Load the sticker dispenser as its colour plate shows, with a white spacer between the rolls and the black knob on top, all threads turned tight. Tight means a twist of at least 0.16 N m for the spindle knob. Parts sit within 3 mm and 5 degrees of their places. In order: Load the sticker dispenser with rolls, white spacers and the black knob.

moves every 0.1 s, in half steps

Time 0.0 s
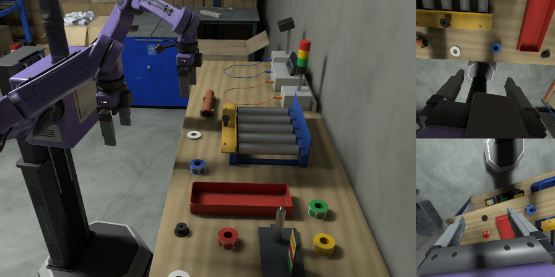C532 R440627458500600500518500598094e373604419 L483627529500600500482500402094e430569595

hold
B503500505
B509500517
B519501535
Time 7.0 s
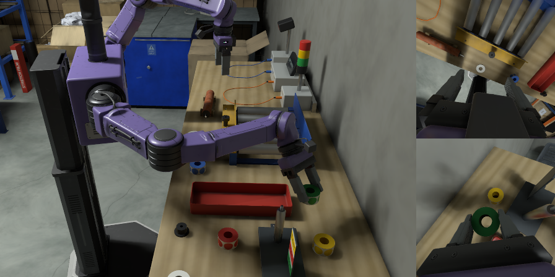C532 R571670446540578452423501436055e473629442 L512627576500600500520500402094e439569617

R392406408
R388430405
R395462413
R414488429
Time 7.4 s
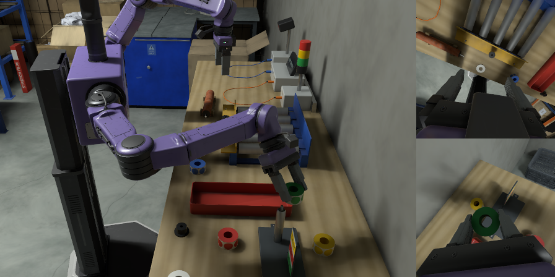C532 R555659433540578452423501436055e457626430 L512627576500600500520500402094e439569617

R444500454
hold
R489502492
hold
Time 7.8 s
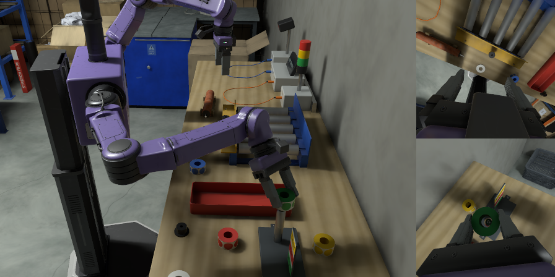C532 R550660429539579452423500437055e450627427 L512627576500600500520500402094e439569617

hold
hold
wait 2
R498518498
R497536496
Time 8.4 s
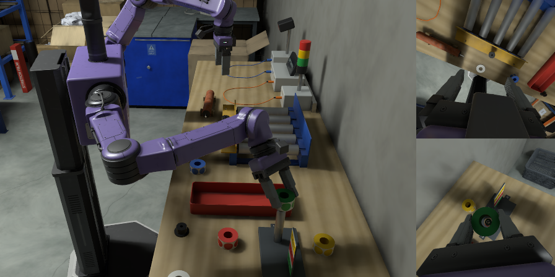C532 R550661428539579452423500437055e449627427 L512627576500600500520500402094e439569617

R497552496
R497560496
R498580500
R500598500
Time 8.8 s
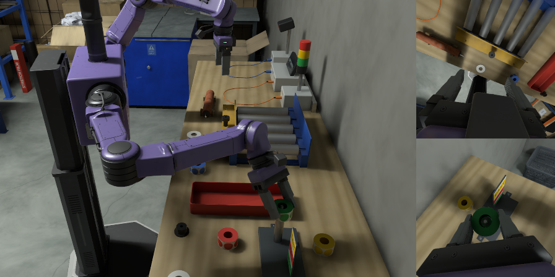C532 R549671428539579452423500437055e449628426 L512627576500600500520500402094e439569617

R500618502
R500622500
R498610500
R498586500
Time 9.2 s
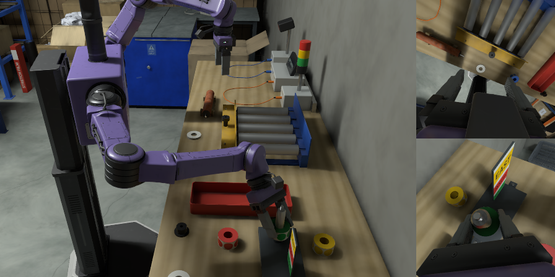C532 R549688428539579452422500437055e450630427 L512627576500600500520500402094e439569617

R498554500
hold
hold
hold
R500500502
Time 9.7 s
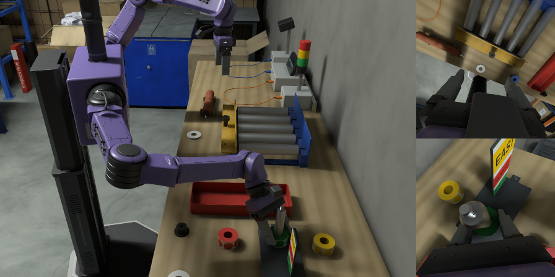C532 R549693428539579452423500437055e451630427 L512627576500600500520500402094e439569617

hold
R500500500500500500517
R500500500
hold
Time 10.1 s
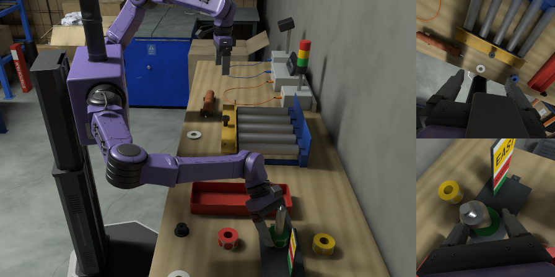C532 R549693428539579452423500437072e451630427 L512627576500600500520500402094e439569617

R500498500
R498494502
R488476514
R476448526
R463408532
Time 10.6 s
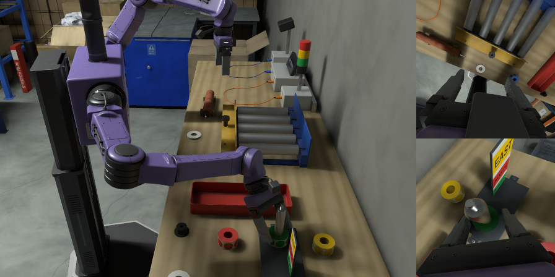C532 R547689430539579452423500437072e450630427 L512628576500600500520500402094e439569617

R452374528500504500500
R447348510500506500500
R440342489500512500507
R421366460500518500500
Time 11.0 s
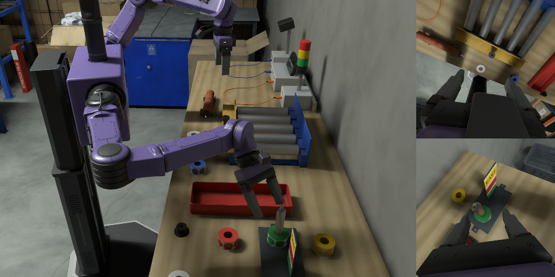C532 R540668432538579451421501439072e443628425 L512627576500600500520500402094e439569617

R399408437500524502500e420498480 Le500502500
R378472420500530502500
R367528414500532502500
R362566411500534500500
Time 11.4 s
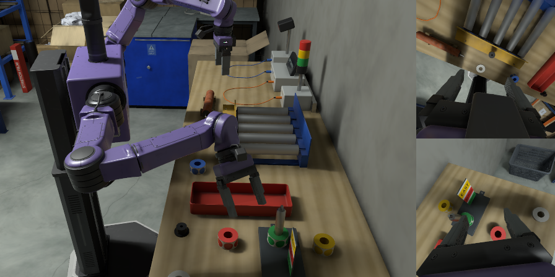C532 R522663421531579447413501451079e430629422 L512627576500600500520500402094e439569617

R360584411500534502500
R361592413500534502500
R361594415500534502500
R363594417500534500500
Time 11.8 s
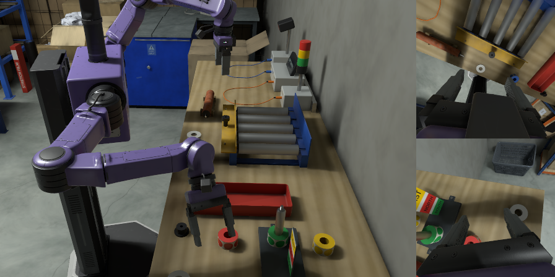C532 R502677407521579442406501467079e410629422 L512627576500600500520500402094e439569617

R365590418500534500500
R383578430500528500500
R406562444500522502500
R440540465500514502500
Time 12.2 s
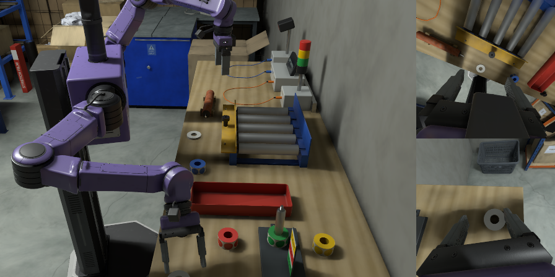C532 R484688397512579440402501481079e396629426 L512627576500600500520500402094e439569617

hold
hold
hold
hold
R498516500
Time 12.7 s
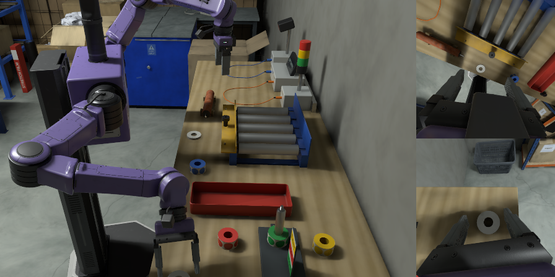C532 R482690395510579440401500483079e394629427 L512627576500600500520500402094e439569617

R498532500
R498542500
R498542500
hold
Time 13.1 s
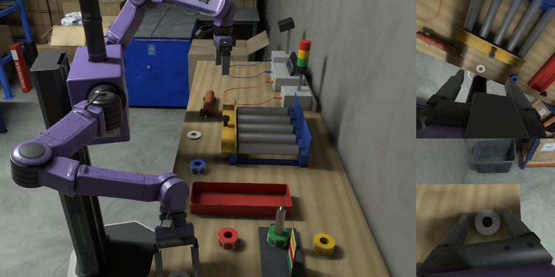C532 R481695395510579440401500483079e395629426 L512627576500600500520500402094e439569617

R498516500
hold
R500502500498500500460
R500500500498500500460
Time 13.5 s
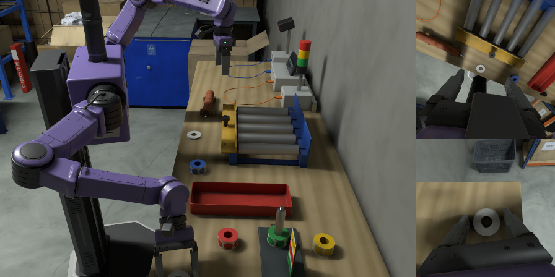C532 R481697395510579440401500483061e395629426 L512627576500600500520500402094e439569617

R500500500500500500460
R500500502500500500490
R500502502500500500490
R500500500500500500490
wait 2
R500500500
hold
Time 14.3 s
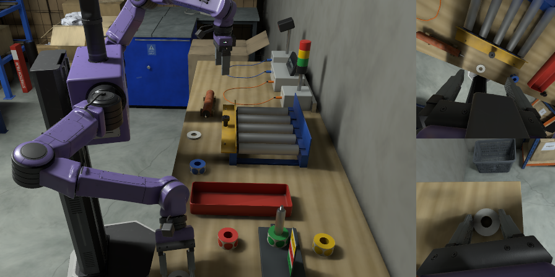C532 R481697395510579439401500483057e396629426 L512627576500600500520500402094e439569617

hold
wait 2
R507470503
R518438509
R555410528
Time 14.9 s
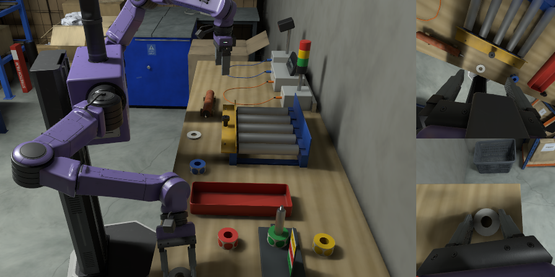C532 R483693396510579439401500483057e395629426 L512627576500600500520500402094e439569617

R592398546
R627400563
R645406570
R654410575
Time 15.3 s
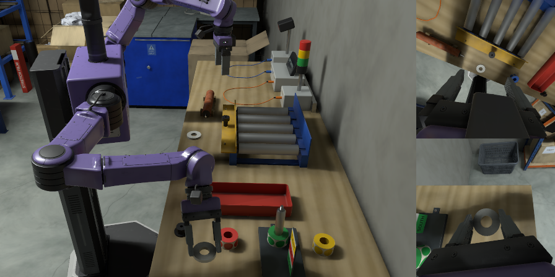C532 R500678404510579439401500484057e410628422 L512627576500600500520500402094e439569617

R654410579
R654410579
R657412580
R661428580
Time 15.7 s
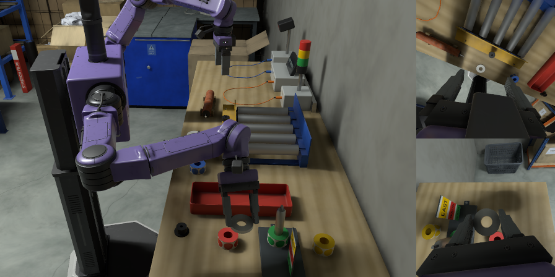C532 R524665416510579439401500484057e436628423 L512627576500600500520500402094e439569617

R661446580
R641472573
R615492561
R573502539
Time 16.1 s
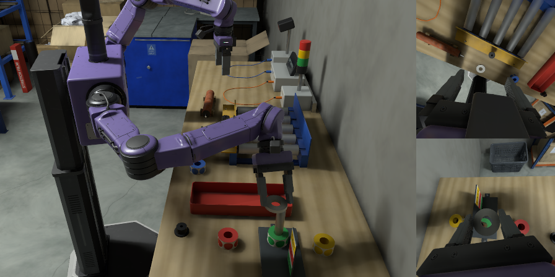C532 R545660426509579440401499484057e459627432 L512628576500600500520500402094e439569617

R540504520
hold
hold
hold
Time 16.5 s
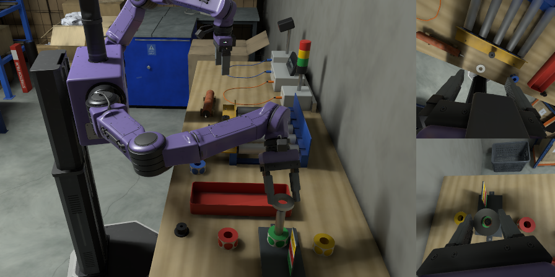C532 R548660428510579439401500483057e464627435 L512627576500600500520500402094e439569617

hold
R498520498
R498540498
R497558496
R498570498
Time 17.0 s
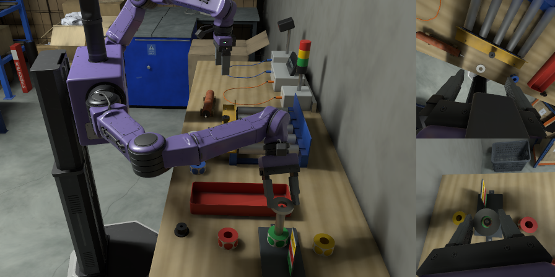C532 R548665428510579439401500484057e463628434 L512627576500600500520500402094e439569617

R500590498
R500608500
R500608500
R500590500e503524504
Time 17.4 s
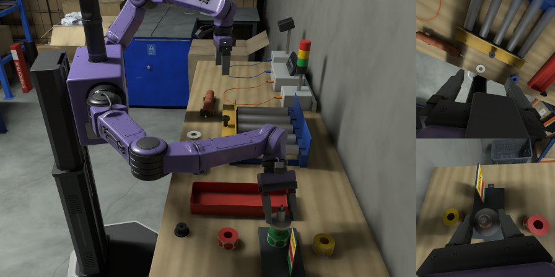C532 R548679427510579439401500484057e463630434 L512627576500600500520500402094e439569617

R500558500
hold
R498512500
hold
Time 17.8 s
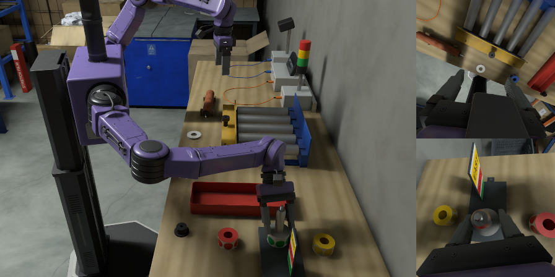C532 R548686427510579439401500483057e464632435 L512627576500600500520500402094e439569617

hold
hold
R500498502500500500518
hold
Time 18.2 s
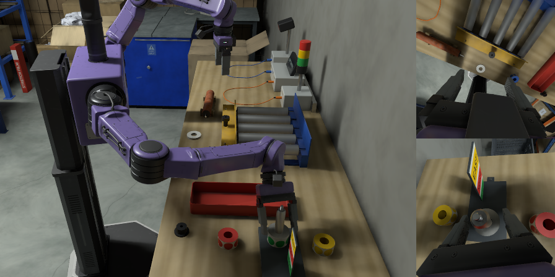C532 R548687427510579439401500483075e463633435 L512627576500600500520500402094e439569617

hold
hold
R500496502
R496478515
R493454530
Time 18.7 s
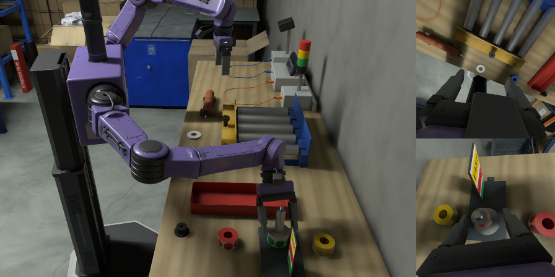C532 R548685428510579439401500483075e464632435 L512627576500600500520500402094e439569617

R482416537
R470386537
R451364522
R432364505
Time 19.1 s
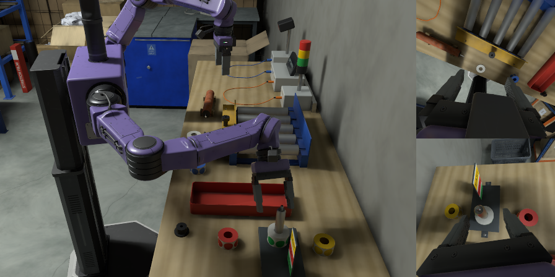C532 R544669433511579439401500483075e462629433 L512628576500600500520500402094e439569617

R407400489
R387450480
R385522478
R395580478
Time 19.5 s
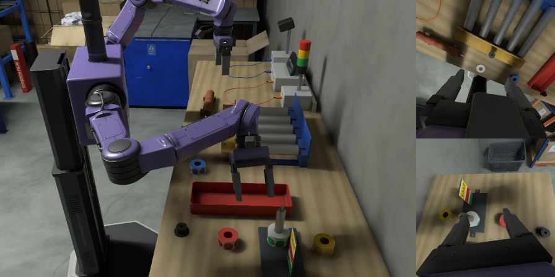C532 R528662431511579439401501483075e450627427 L512627576500600500520500402094e439569617

R410622482
R423638486
R438624490
R452600493
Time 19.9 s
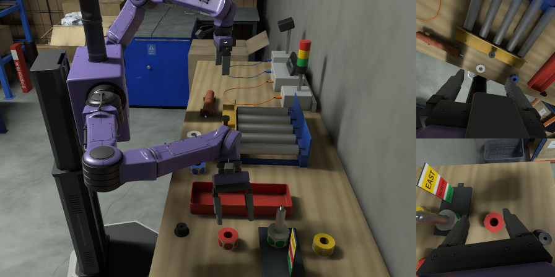C532 R517681429510579439401500483075e438629423 L512627576500600500520500402094e439569617

R469564497
hold
hold
hold
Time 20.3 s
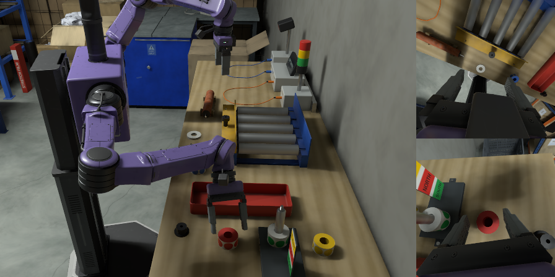C532 R514687428510579439401500483075e435630423 L512627576500600500520500402094e439569617

hold
hold
R498522500
R498544500
R498560500
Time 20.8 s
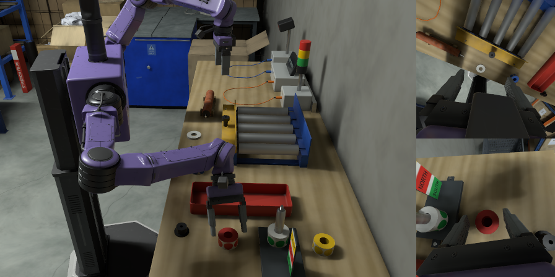C532 R514690428510579439401500483075e436630423 L512627576500600500520500402094e439569617

R500556500
R500540500
hold
hold
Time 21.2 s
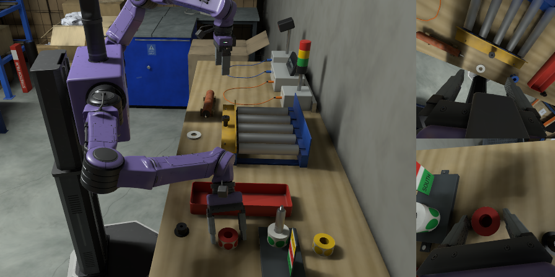C532 R514697428510579439401500483075e437630423 L512627576500600500520500402094e439569617

R500502500500500500460
R500500500500500500460
R500500500500500500460
R500500500500500500490
R500500500500500500490
R500500500500500500490
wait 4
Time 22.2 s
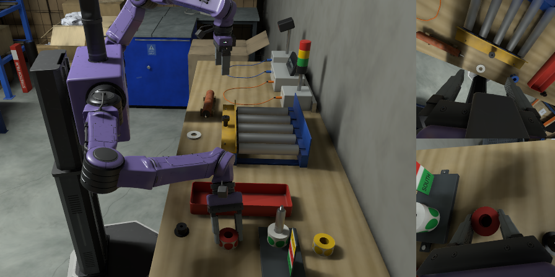C532 R514697428510579439401500483054e437630423 L512627576500600500520500402094e439569617

R504468499
R510434500
R533390501
R555362501
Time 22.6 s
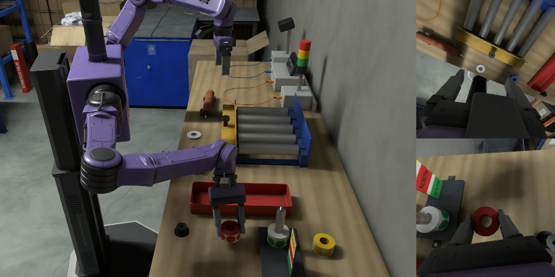C532 R516687428510579439401500483054e437630423 L512627576500600500520500402094e439569617

R579344500
R597344499
R619366499e601484537 Le500500498
R634396499
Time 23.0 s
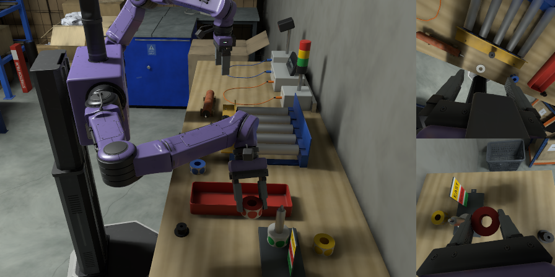C532 R531665428510579439401500484054e447628426 L512627576500600500520500402094e439569617

R630440500
R611476500
R577496502
hold
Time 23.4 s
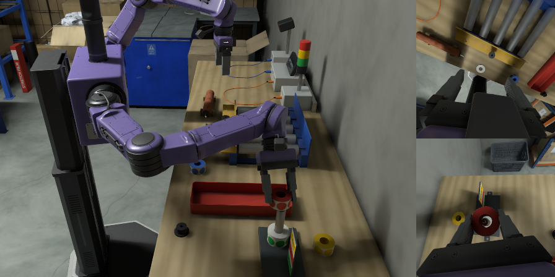C532 R547660428509579440401499484054e462626434 L512628576500600500520500402094e438569617

hold
hold
R500502500
hold
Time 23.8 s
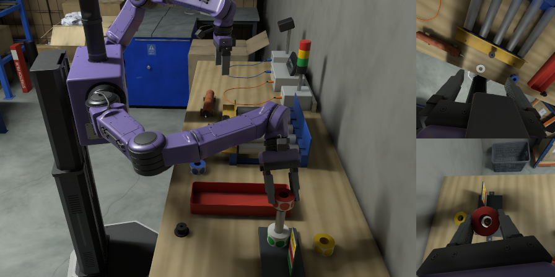C532 R548660428510579439401500483054e464626435 L512627576500600500520500402094e438569617

R500504500
R500520498
R498538498
R498552498
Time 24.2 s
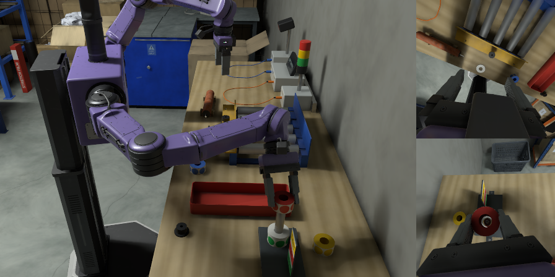C532 R548663428510579439401500484054e463627434 L512627576500600500520500402094e439569617

R498562500
R500580500
R500598500
R500596500e500524502
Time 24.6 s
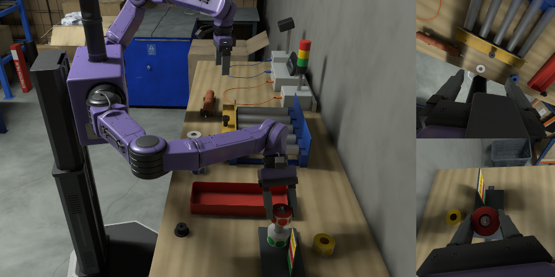C532 R548675427510579439401500484054e463629434 L512627576500600500520500402094e439569617

R498584500e498524500
R498554500
hold
hold
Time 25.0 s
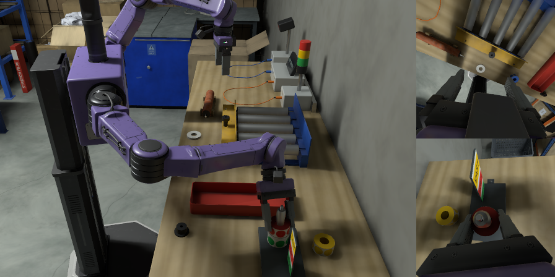C532 R548684427510579439401500483054e463632434 L512627576500600500520500402094e438569617

hold
hold
hold
R502502500500500500518 L488496526500496500500
R501496504 L473492559500490500500
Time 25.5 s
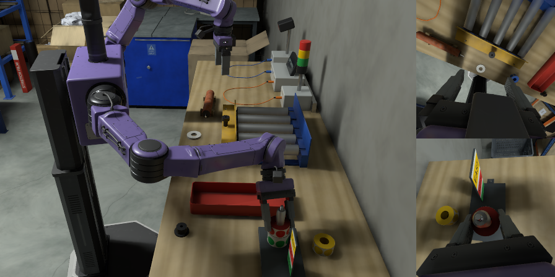C532 R548684427510579439401500483069e463632434 L512627577500600500520500402094e438569617

R497476519 L454486603500484500500
R491450544 L437482636500478500500e417468590
R475434583502500500500 L424478656500474500500e405474602
R460432618504500499500 L419478665500472500500e405492627
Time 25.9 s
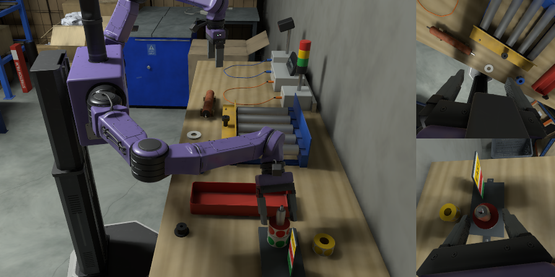C532 R547679432510579439401500483072e464631435 L504625594500600500530500404094e428564629

R444446645506500501500 L417478667500472500500e410518648
R434464658506500501507 L419482667500474502500e419548665
R427478666509500503500 L420496669500474502500e426578672
R424486670509500503500 L425514664500474502500e433600665
